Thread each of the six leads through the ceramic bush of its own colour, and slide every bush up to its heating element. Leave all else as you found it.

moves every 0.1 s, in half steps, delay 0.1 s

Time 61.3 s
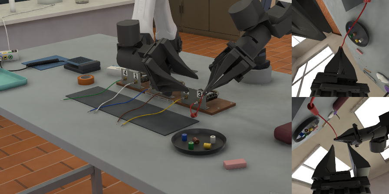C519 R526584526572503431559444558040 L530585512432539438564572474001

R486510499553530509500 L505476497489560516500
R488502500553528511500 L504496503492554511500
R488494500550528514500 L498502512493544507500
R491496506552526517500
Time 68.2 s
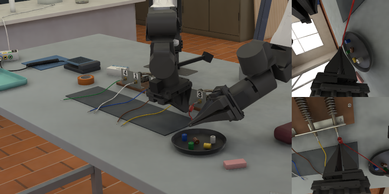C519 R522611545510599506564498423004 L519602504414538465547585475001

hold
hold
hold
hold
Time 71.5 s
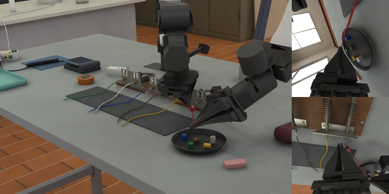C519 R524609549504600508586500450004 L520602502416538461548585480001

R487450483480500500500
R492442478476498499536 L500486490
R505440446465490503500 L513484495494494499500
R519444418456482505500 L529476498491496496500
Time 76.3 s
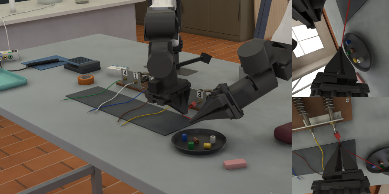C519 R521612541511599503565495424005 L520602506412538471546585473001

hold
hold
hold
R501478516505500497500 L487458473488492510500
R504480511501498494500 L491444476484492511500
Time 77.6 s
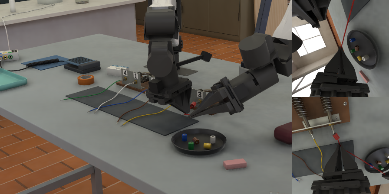C519 R522612541514599502565493424005 L519598506411535470544585470001

hold
hold
hold
hold
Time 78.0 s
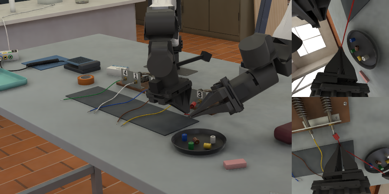C519 R522612541514599502565493424005 L519598506411535470544585470001

hold
hold
hold
hold
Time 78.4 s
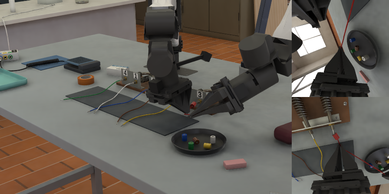C519 R522612541514599502565493424005 L519598506411535470544585470001

hold
hold
hold
hold
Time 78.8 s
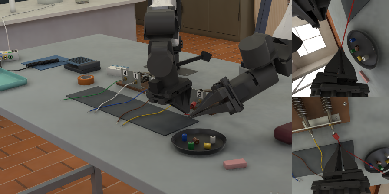C519 R522612541514599502565492424005 L519598506411535470544585470001

R497492516505496503500
R495498515507492507500
R495492525508488510500
R493486535510486512500
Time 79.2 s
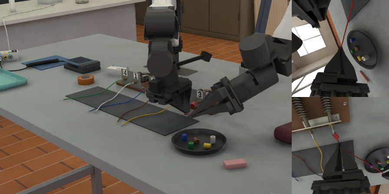C519 R523612541514599502566492425005 L519598506411535470544585470001

R492488541512486513500
R493488545512486513500
R492484541
hold
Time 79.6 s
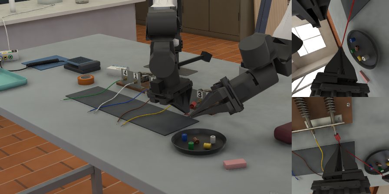C519 R523613543511599504569496427005 L519598506411535470544585470001

hold
hold
hold
hold
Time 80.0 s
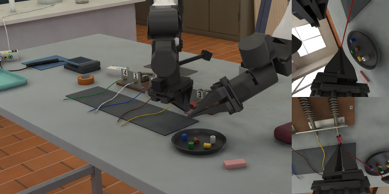C519 R523612544510599505570496428005 L519598506411535470544585470001

hold
hold
hold
hold
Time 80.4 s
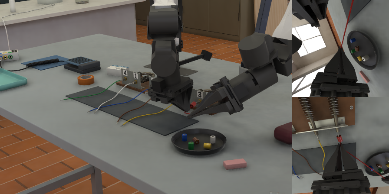C519 R523612544510599505570497428005 L519598506411535470544585470001

hold
hold
hold
hold
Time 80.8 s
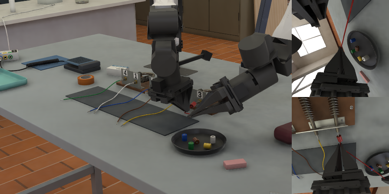C519 R523612544510599505570497428005 L519598506411535470544585470001

R496484511499498506500 L495462474488494508500
R500484502494500507500 L495468476491496506500
R504482503493500507500 L494482480495498503500
R507480507 L495494485498502498500
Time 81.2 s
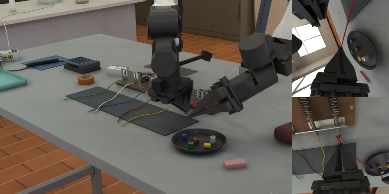C519 R523612544510599504570496428005 L519598506411535470544585470001

R509482514495502505500 L495502485501502496500
R511482516 L496506481
R513480515495502503500 L496506479
R514476511
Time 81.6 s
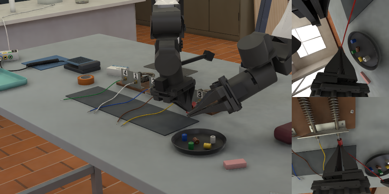C519 R525612546509600503569496428005 L519598506411536472544585469001

R514476511
R514476513
R512478513498500502500 L496502481498498498500
hold
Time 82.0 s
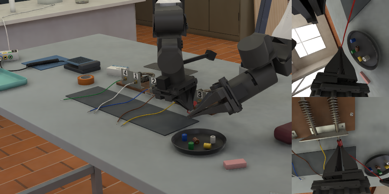C519 R526612546509600502569496428005 L519598506411536472544585470001

hold
R507478507
L499508484
hold
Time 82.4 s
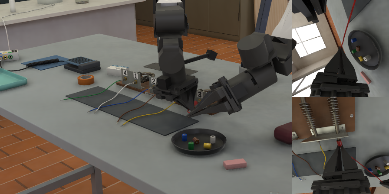C519 R526612546509600502569495428005 L519598506411536472544585470001

hold
hold
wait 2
R507480504496500501500
R508482500494500501500
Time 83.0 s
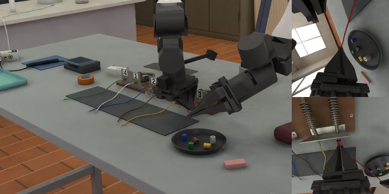C519 R526612546509600502569495428005 L519598505411536472544585470001

R510482502
R511480506494502501500
R513478509
R511476508
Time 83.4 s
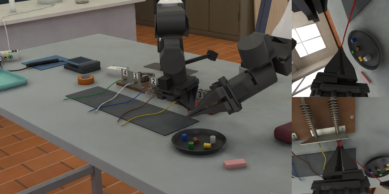C519 R527612547509600501569495428005 L519598505411536472544585470001

R511476508
R511476508496500501500
hold
hold
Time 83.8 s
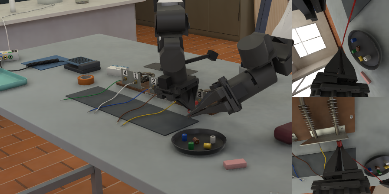C519 R527612547509600500569494427005 L519598505411536472544585470001

hold
R510478510
hold
hold
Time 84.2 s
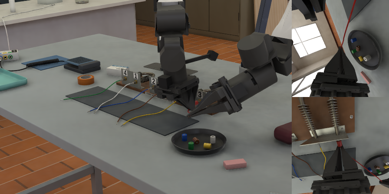C519 R527612547509600500569494428005 L519598505411536472544585470001

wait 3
R491456486487506505525 L489510494501510496500
R473438464476512509500 L476514505503522496500
R459436459467518514500 L460516516503536496500
R448440457460522518500 L449518532505548495500
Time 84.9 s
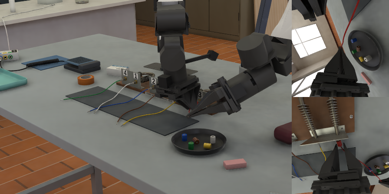C519 R526611546507600498568494427030 L517598505410536475543585468001

R440446453453526519500 L446522546505558495500
R432460452451528521500 L445524558506564493500
R430470443449530522500 L449524561507566493500
R431474437447530522500 L452526564507568493500
